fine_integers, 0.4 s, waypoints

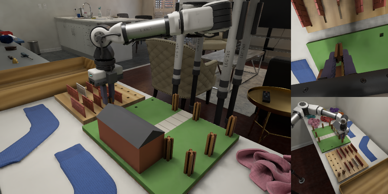R 779 -26 102, 0 0 -100, -100 9 0, 17. Base. Camera 1141 483 406, -67 -60 -43, -67 74 0
77946,-2593,10160,21209,-23146,39,1708,0,0,0

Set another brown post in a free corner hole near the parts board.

77942,-2585,9152,21213,-23146,45,10,-2,-1,0
